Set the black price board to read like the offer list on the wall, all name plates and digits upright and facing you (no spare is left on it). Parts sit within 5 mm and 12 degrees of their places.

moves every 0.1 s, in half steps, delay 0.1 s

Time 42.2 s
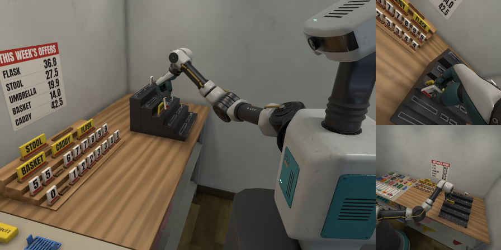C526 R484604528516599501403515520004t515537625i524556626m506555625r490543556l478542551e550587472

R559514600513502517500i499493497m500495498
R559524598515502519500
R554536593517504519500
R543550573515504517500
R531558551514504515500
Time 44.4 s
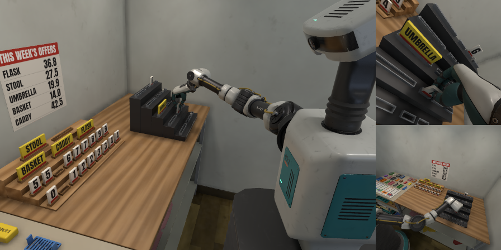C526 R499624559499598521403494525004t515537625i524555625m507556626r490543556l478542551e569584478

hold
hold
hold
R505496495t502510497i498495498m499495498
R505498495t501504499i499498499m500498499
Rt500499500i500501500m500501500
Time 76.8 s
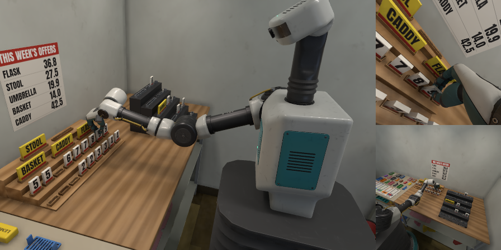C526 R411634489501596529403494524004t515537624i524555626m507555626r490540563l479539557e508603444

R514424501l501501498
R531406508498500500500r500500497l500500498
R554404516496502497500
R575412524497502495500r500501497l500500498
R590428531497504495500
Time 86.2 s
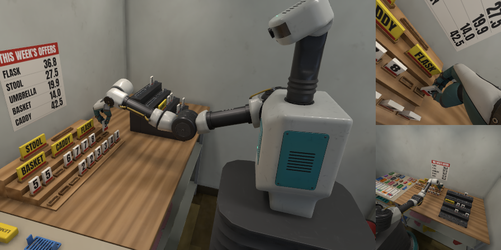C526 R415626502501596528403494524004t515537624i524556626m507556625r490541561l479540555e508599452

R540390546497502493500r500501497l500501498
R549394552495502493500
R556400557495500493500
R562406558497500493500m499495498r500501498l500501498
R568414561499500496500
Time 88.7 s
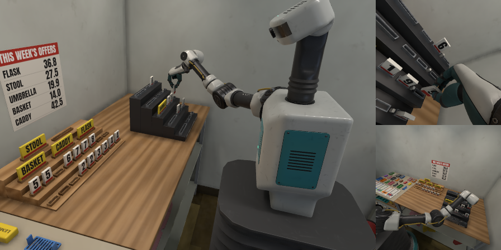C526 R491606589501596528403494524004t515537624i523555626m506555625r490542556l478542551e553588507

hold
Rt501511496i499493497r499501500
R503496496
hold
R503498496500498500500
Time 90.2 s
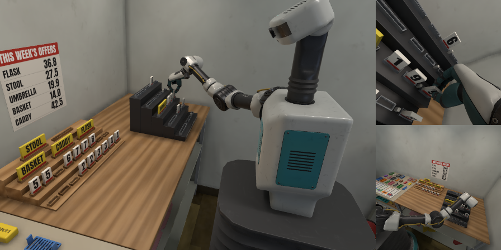C526 R491615590501596528402495521004t514537624i524555625m506555625r490543556l478542551e553590507

hold
hold
R503494493
hold
hold
hold
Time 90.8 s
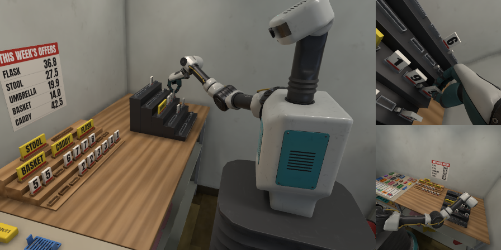C526 R491615590501596528402495521004t514537624i524555625m506555625r490543556l478542551e554590507

R503498494t501508497i499495498m500497498
R503500494t500503499i500498499m500499499
R503500494t500499500i500501500m500501500
R503496496t500497500i500503500m500503500
R503486496t500495500i500505500m500505500
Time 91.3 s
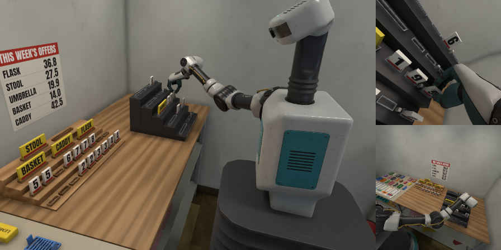C526 R491615589501596528402495521006t514535624i524556625m506556625r490543556l478542551e554590507

R503474494t501494500i500508500m500507500r500500503l500499504
R500460490t501497500i500506500r500499504l500499503
R493452480500500498500r500498507l501498506
R478454455498500498500l501499503
R464464430497500495500r500501503l500500503
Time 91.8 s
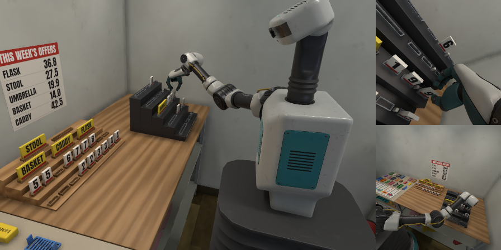C526 R490609588501596528402495521019t515530624i524564625m506564625r490541561l478540555e552588507

R452472410495502495500r500500502l500500502
R447476401493502495500r500500502
R443478394493500495500r500499502
R445480392493500495500l501500501
R447478392494500497500
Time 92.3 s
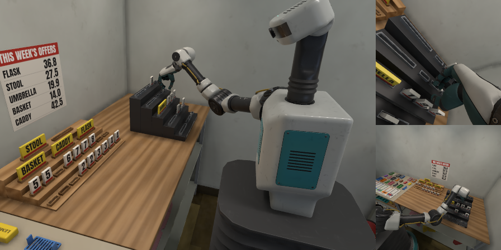C526 R479603568505597524402500522019t515530624i524564625m506564625r490541565l478539558e547595502

R449478393494500497500
R449478393494500497500
R449478393494502499500
R447480392
R447484392496500501500
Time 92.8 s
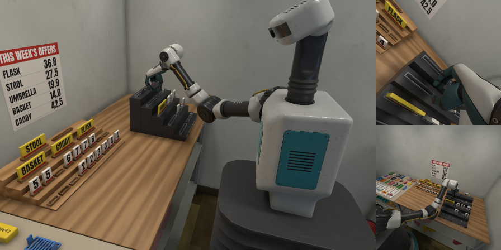C526 R466599542508598519403503522019t515530624i524564625m506564625r490541566l479539559e534600492

R443492394496500501500
R440500397
R435510400498500502500
R432518404498500502500
R430528408498502502500
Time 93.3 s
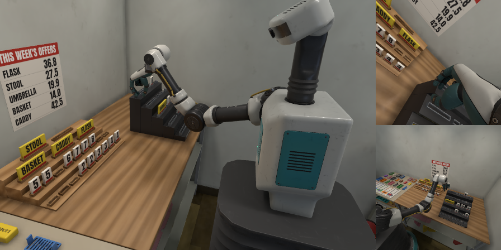C526 R451598517507598517403503523019t515530624i524564625m506564625r490541566l479539559e520603474

R429536411499502504500
R428542415
R428544419501500504500
R426542419501500504500
R426542417501500506500
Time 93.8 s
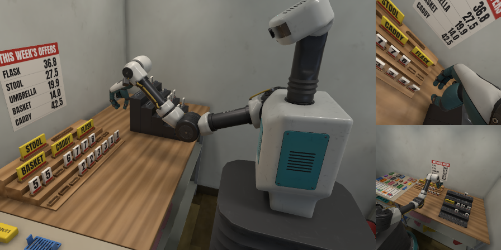C526 R433608496505599516403501524019t515530624i524564625m506564625r490541566l479539559e512605455

R429540413501500506500
R429540413503500507500
R431538414503500507500
R431540412503500507500
R443540422503500507500
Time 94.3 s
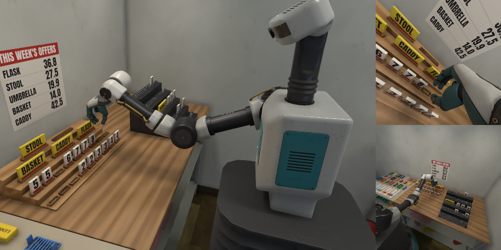C526 R415619476501599517403497524019t515530624i524564625m506564625r490541566l479539559e507602439

R455542437503500505500
R474536463
R489528484
R499516496
R503506496500500502500
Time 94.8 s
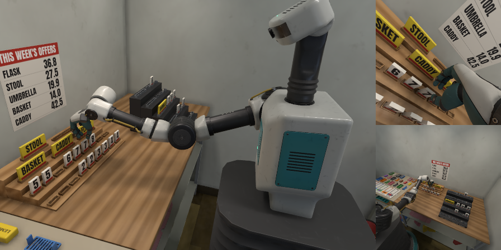C526 R405628463498598519403494524019t515530624i524564625m506564625r490541566l479539559e505599432

hold
hold
hold
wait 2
R502496502
hold
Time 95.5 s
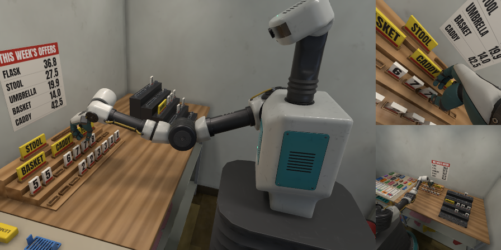C526 R405630463497598518403493524019t515530624i524564625m506564625r490541566l479539559e506600432

hold
hold
R500506498
R500516498t500504500i500495500m500495500
R502524498
R502522498i499495500m500495500
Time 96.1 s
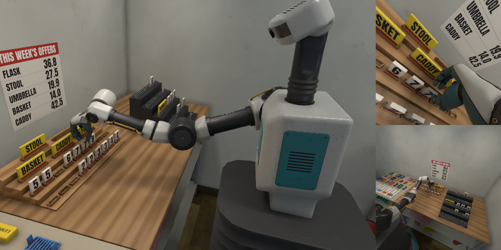C526 R405631464498598518403493524017t515531624i524563625m506563625r490541566l479539559e506599432

R502514498t500503500i499495500m500495500
R502504498t500503500i500495500m500495500
Ri500495500m500495500
Rt500499500i500495500m501500500
Rt500503499i499499499m500499499
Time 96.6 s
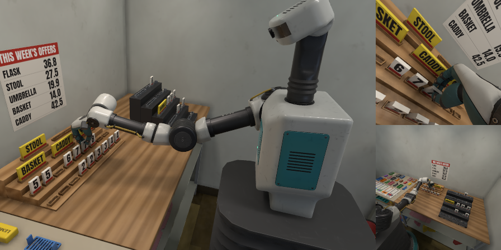C526 R405635464497598518403493524006t515535624i524555626m506555626r490541566l479539559e506601432

Rt501509497i499498498m500497498r500500498l500500498
R502488498t501513496i499497498m499495497r500500497
R502472498t501511497l501500497
R504444501i499495498r500500497
R507422505i499494498m500495498r500500497l501501498
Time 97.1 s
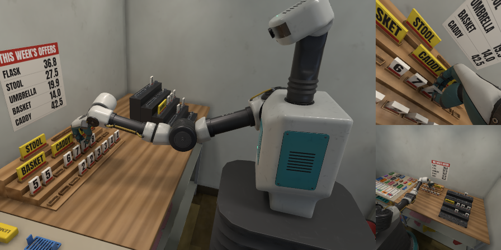C526 R405633464497598518403493524004t515536624i524555625m506555625r490541563l479539557e506600433

R519402520500500498500l500500498
R530400538r500500497l500500498
R542404559498500498500
R550416572r500501497l500501498
R554428581498500498500
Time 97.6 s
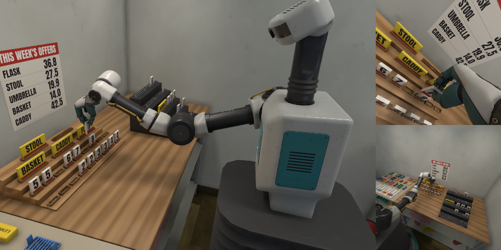C526 R410613471498598518403494524004t515536624i524555625m506555625r490540559l479540554e505596437

R557434586
R557440588498500498500r500501498l500501499
R558442590
R558446590500500498500
R560450593501500496500
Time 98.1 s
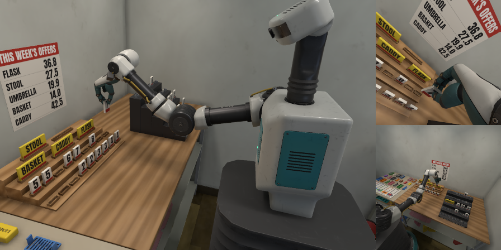C526 R423597492499599517403495524004t515536624i524555625m506555625r490542556l478541552e506594451

R562454591
R566460592
R570466592
R574472593
R577478592500500498500
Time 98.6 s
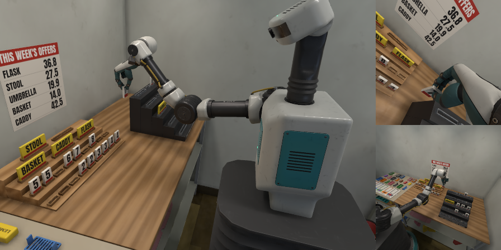C526 R438588516501599517403497524004t515536624i524555625m506555625r490542556l478542551e511591469

R579486590
R577492590
R577498590
R575504591
R572508595
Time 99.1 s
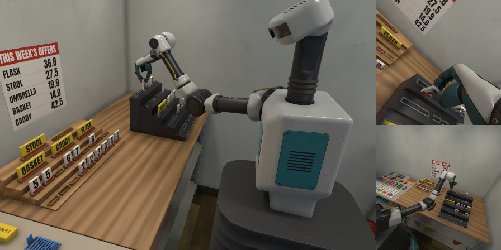C526 R455585536502599517403498523004t515536624i524555625m506555625r490542556l478542551e523589487

R563514599502500502500
R554520602501500504500
R540528603503500505500
R530532599503500505500
R519536583503500505500
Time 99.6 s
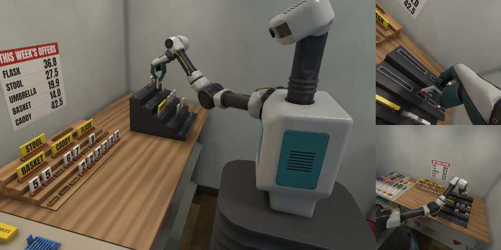C526 R470591564500599517403496523004t515536624i524555625m506555625r490542556l478542551e536585499

R511536563503500505500
R506530536
R503524515
R502512500
hold
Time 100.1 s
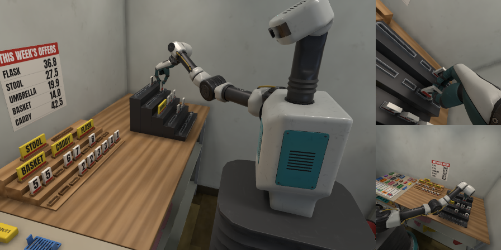C526 R473599578498598518403493523004t515536624i524555625m506555625r490542556l478542551e536578501

hold
hold
hold
R503498493
R504498491
hold
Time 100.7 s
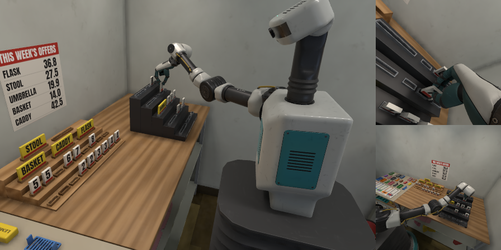C526 R473600578498598519403493523004t515536624i524555625m506555625r490542556l478542551e536579501

hold
hold
R501500496
R498504498501498496500
R501510496
R501510494
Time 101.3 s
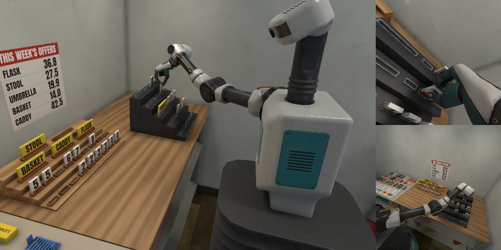C526 R473601578498598519403493523004t515536624i524555625m506555625r490542556l478542551e536579501

R505512495
R505508497
R503504496
hold
hold
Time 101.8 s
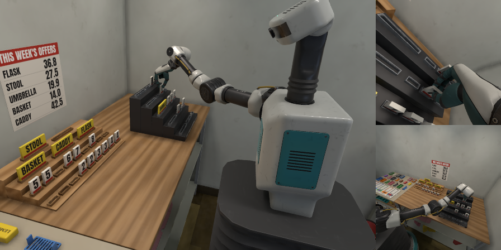C526 R472604578499598519403495522004t515536624i524555625m506555625r490542556l478542551e536580501

hold
Rt500507498i499496499m500497499r500501500
R503498494t500502499i500499499m500499499
Rt500499500i500501500m500501500r500499500
R505496495t500497500i500503500m500503500r500499500
R505486497t500495500i500505500m500505500
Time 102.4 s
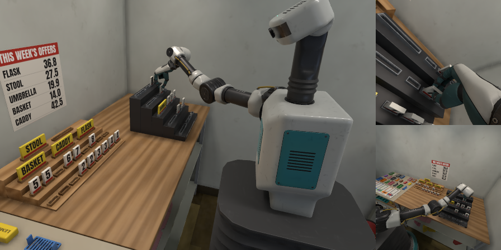C526 R472605578499598519403495522006t515535624i524556625m506556625r490542556l478542551e536580500

R505476495t500494500i500507500m500507500r500500503l500499501
R503454493t500497500r500499504l501497503
R504438489498502500500r500499507l501498505
R500428476494504497500
R493432462493504497500r500500504l500500502
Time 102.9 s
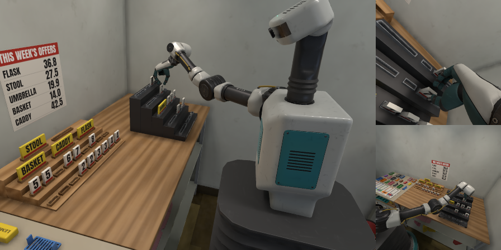C526 R472599578499598519403495523019t515530624i524563625m506563625r490541560l478539554e535576500

R466444451496506499500l500500502
R442458449502510502500r500500502
R426476439503512505500l500500502
R427486435503514505500
R438504438502514502500
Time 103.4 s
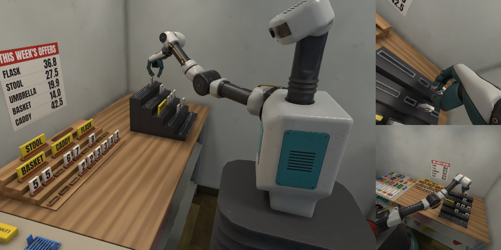C526 R463586568500599517404495529019t515530624i524563625m506564625r490540566l478539558e527571495

R455516445502512500500l501500501
R473518460502508500500
R483514472500506502500
hold
hold
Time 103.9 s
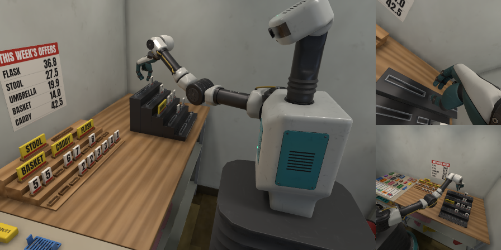C526 R452589557501598518408494538019t515530624i524563625m506564625r490540566l479539560e521579488

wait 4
R502496498
hold
hold
hold
B500501501
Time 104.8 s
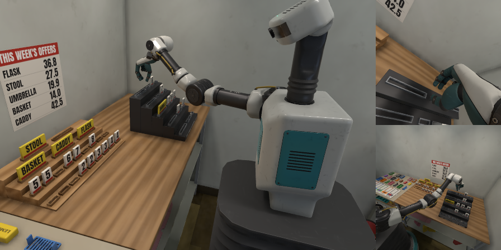C526 R451590556500599517408494538019t515530624i524563625m506564625r490540566l479539560e521579488

B503506509
B508515525
B513525542
B516535556
R496494489502500498500 B519540564
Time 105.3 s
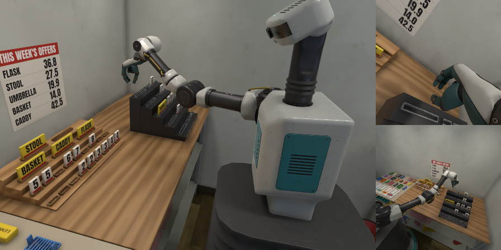C526 R432590538498599517405493530019t515530624i524563625m506564625r490540566l479539560e510579478

R503496494 B520542567
B519540565
B516535557
B512527544
B507517528
